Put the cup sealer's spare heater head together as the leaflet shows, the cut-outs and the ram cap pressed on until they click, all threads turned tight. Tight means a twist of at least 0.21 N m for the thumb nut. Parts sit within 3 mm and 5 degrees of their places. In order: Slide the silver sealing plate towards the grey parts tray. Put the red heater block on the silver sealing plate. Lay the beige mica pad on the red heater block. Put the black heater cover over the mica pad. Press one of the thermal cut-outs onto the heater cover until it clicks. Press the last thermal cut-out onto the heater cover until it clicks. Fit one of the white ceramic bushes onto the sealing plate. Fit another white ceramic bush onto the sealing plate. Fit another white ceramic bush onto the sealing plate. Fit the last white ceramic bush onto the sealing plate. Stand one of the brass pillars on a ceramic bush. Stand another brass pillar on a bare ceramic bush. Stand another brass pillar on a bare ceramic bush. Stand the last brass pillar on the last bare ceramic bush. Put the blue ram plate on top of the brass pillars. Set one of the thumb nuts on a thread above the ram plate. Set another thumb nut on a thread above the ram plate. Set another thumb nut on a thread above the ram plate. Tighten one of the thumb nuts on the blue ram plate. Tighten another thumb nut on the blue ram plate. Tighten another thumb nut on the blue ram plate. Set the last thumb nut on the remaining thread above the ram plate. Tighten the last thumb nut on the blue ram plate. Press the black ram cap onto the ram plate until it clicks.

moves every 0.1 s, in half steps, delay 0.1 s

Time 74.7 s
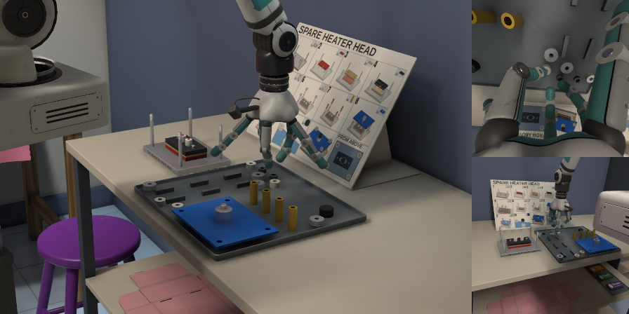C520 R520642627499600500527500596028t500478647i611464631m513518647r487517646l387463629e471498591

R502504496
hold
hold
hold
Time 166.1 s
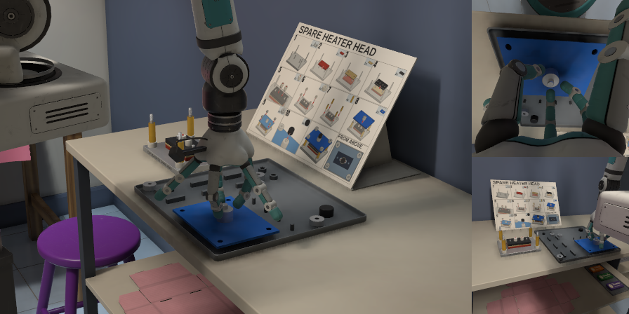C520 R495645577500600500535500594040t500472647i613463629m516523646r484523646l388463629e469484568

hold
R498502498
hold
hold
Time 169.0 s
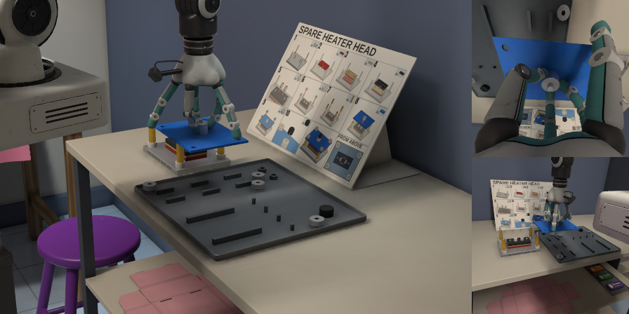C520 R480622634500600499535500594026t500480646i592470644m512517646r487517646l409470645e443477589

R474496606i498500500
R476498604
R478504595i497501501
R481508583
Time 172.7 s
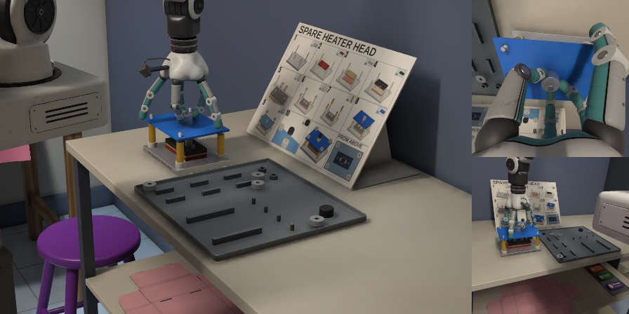C520 R472631669500600500532500595026t500480646i590471645m513517646r488517646l410471645e442492609

R500498498
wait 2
R498498496
hold
R500498496
hold
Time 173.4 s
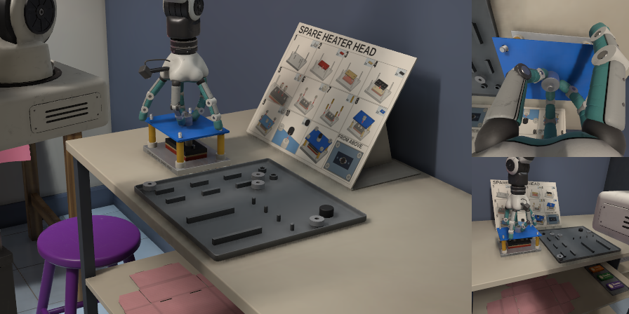C520 R471632669500600500532500595026t500480646i590471645m513517646r487517646l410471645e442492609

R502496498
hold
hold
R500496498
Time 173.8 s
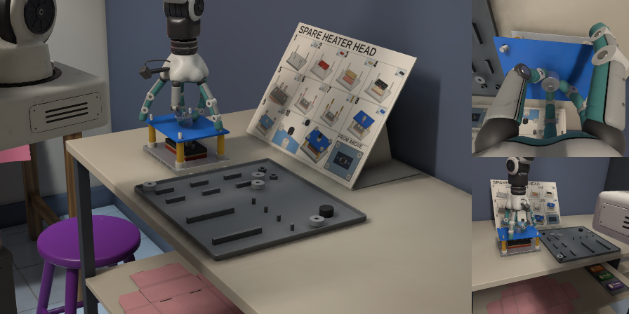C520 R472632669500600500532500595026t500480646i590471645m513517646r487517646l410471645e442492609

hold
R500498498
R500500496
R500500496
hold
R500498498
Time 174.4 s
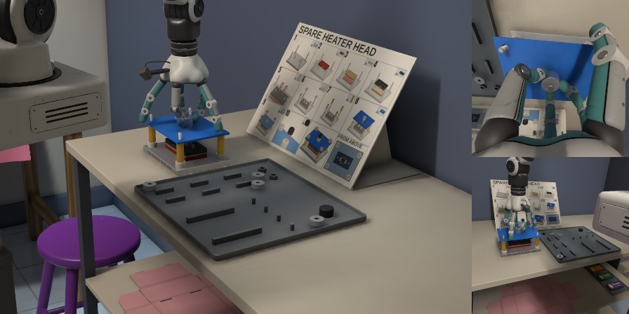C520 R472633669500600500532500595026t500480646i590471645m513517646r487517646l410471645e442492610

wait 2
R500498498t500519489m491486491r511486491
Rt500507496m496494497r504494497
Rt500499500m500501500r500501500
hold
Rm500501500r500501500
Rt500500499m501500500r500501500
Rt500499499m501501499r499501499
hold
R500496496
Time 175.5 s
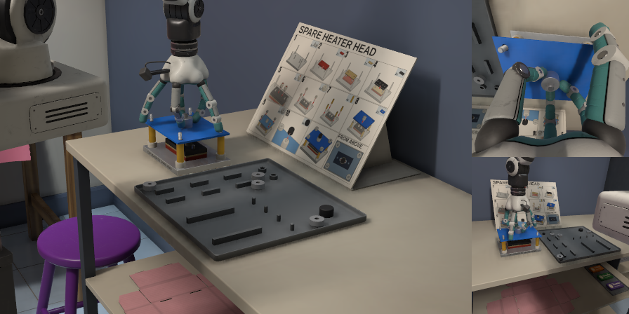C520 R472633669500600500532500595032t500477646i590471645m514519646r486519646l410471645e442493610

R500478496
R500460494502502500500t500499501i504499498m500500501r500499501l496499498
R513450481502510500500i509497495r500500501l491497495
R528452462500522500500i514495492l487496492
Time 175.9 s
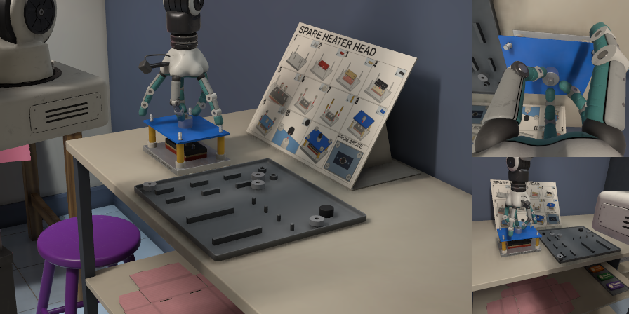C520 R473626668500600501535499594033t500476647i593470643m515520646r485519646l407470643e441488606

R539466450500530500500i515495490l487496492
R545484441500534500500i513496491l488496491
R546496439498534500500i509497493l490497492
R548502439498536500500t500499500i506498495l493498494
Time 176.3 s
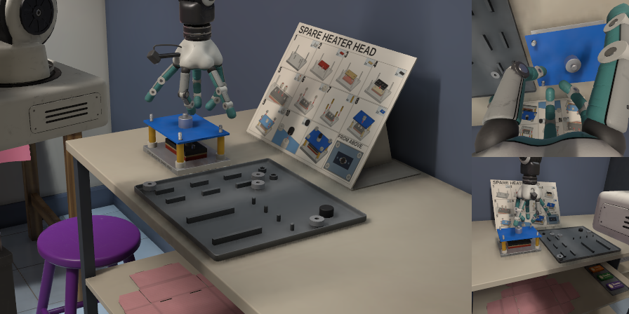C520 R482622657500600500556500583033t500476647i610464632m514520647r485520646l392465634e445484599

R548506439500536500500m500501500l495498496
R546510437500536500500
R546514437500536500500
R546516439500536500500
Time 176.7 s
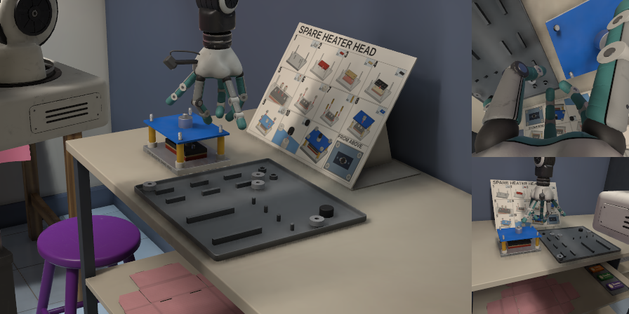C520 R493624644500600500577500564034t500475647i612464630m514520647r485520646l388463630e451483594

R546520439500534500500
R548524439500534498500
R548532439500536498500
R546538439500536500500
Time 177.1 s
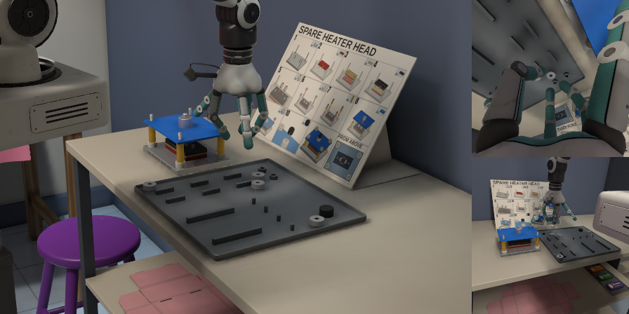C520 R503630632500600500591500542034t500475647i612464630m514520647r485520646l388464630e458486590

R541544447500530500500
R533548456500524500500
R520544471500516498500
R509534485
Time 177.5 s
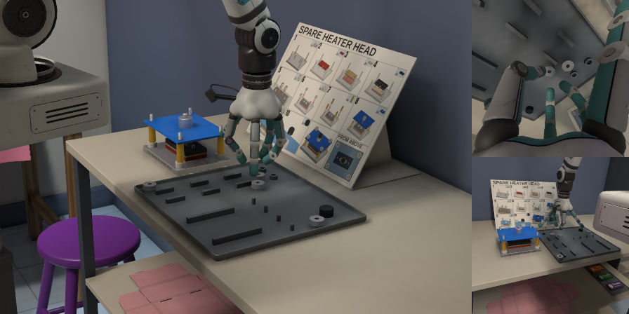C520 R511640623500600500597500524034t500475647i612464630m514520647r485520646l388464630e466492589

R502518494500502498500
hold
R498498498500500500500
hold
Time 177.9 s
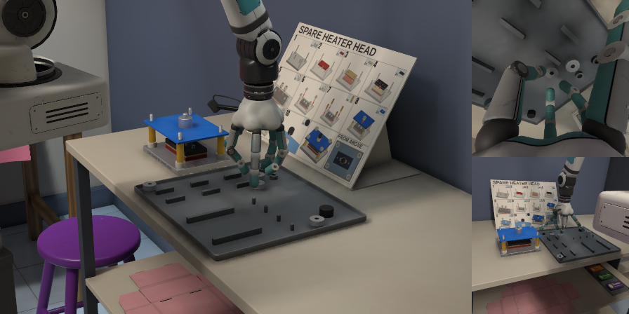C520 R511643622500600500597500524034t500475647i612464630m514520647r485520646l388464630e468494590

hold
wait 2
R502512500
R504524502
R504528502
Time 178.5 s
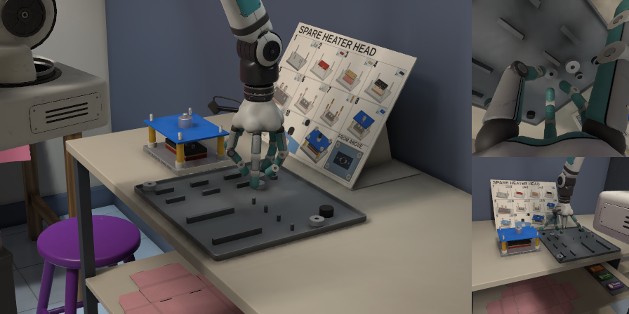C520 R512646623500600500597500524034t500475647i612464630m514520647r485520646l388464630e469496591

R500526500
R498522498
R498518498
R500510498
